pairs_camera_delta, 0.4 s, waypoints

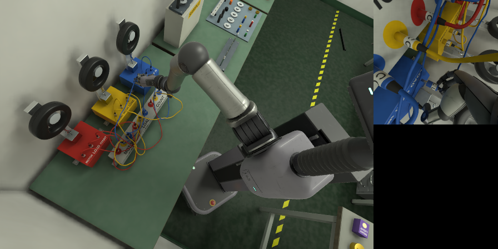R -221 -241 900, -41 -60 69, -91 30 -28, 33, tips 13 8 94, 13 70 94, 5 37 63, -8 34 55. Base. Camera 891, 17 -35 -92

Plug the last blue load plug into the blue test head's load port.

position x=-6 y=+2 z=+1 rotation rx=-0.6 ry=+0.2 rz=+0.3 grip=-12 thumb thumb_x=+0 thumb_y=+9 thumb_z=-3 index index_x=+1 index_y=-5 index_z=-4 middle middle_x=+0 middle_y=+0 middle_z=+0 ring ring_x=+0 ring_y=+0 ring_z=+0 | base forward=+0 left=+0 turn_left=+0.0
